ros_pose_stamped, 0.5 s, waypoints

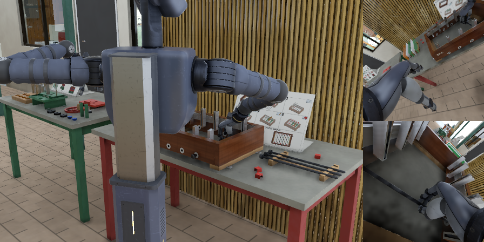R 610 -152 46, 0 0 -100, 45 89 0, 5, tips 14 36 123, 23 56 125, 6 56 125, -10 42 56, -22 41 51. L 340 419 333, 0 0 -100, -95 30 0, 96, tips 15 12 123, 21 -106 124, 4 -106 125, -13 -107 122, -28 -104 102. Base. Camera -1161 -470 683, 92 28 -28, 29 -96 -1
right_pose: {position: {x: 0.6101, y: -0.1523, z: 0.0463}, orientation: {x: 0.229, y: 0.973, z: 0.002, w: 0.001}}
right_gripper: {position: 0.0046}
right_thumb: {thumb_x: 0.0145, thumb_y: 0.0360, thumb_z: 0.1235}
right_index: {index_x: 0.0233, index_y: 0.0556, index_z: 0.1254}
right_middle: {middle_x: 0.0057, middle_y: 0.0556, middle_z: 0.1255}
right_ring: {ring_x: -0.0098, ring_y: 0.0415, ring_z: 0.0563}
right_little: {little_x: -0.0219, little_y: 0.0414, little_z: 0.0510}
left_pose: {position: {x: 0.3403, y: 0.4190, z: 0.3329}, orientation: {x: -0.593, y: 0.805, z: 0.001, w: 0.000}}
left_gripper: {position: 0.0960}
left_thumb: {thumb_x: 0.0151, thumb_y: 0.0120, thumb_z: 0.1231}
left_index: {index_x: 0.0211, index_y: -0.1057, index_z: 0.1242}
left_middle: {middle_x: 0.0040, middle_y: -0.1062, middle_z: 0.1253}
left_ring: {ring_x: -0.0125, ring_y: -0.1069, ring_z: 0.1215}
left_little: {little_x: -0.0281, little_y: -0.1044, little_z: 0.1022}
base: {forward: 0.0000, left: 0.0000, turn_left: 0.000}

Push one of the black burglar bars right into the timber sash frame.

right_pose: {position: {x: 0.6234, y: -0.1595, z: 0.0465}, orientation: {x: 0.230, y: 0.973, z: -0.002, w: 0.003}}
right_gripper: {position: 0.0000}
right_thumb: {thumb_x: 0.0151, thumb_y: 0.0541, thumb_z: 0.1175}
right_index: {index_x: 0.0217, index_y: 0.0465, index_z: 0.1213}
right_middle: {middle_x: 0.0053, middle_y: 0.0463, middle_z: 0.1211}
right_ring: {ring_x: -0.0098, ring_y: 0.0434, ring_z: 0.0555}
right_little: {little_x: -0.0215, little_y: 0.0414, little_z: 0.0508}
left_pose: {position: {x: 0.3411, y: 0.4187, z: 0.3330}, orientation: {x: -0.597, y: 0.803, z: 0.000, w: 0.001}}
base: {forward: 0.0000, left: 0.0000, turn_left: -0.001}
